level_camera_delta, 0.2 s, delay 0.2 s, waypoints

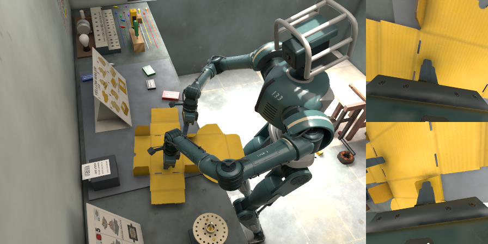R 29 1094 919, -15 92 -36, -8 36 93, 0. L -56 1120 742, -17 98 -1, -6 0 100, 0. Base. Camera 1148, 1 74 67, 100 -2 0

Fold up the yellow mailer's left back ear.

R500515487512500501500 L500510501500500500500 B500500500
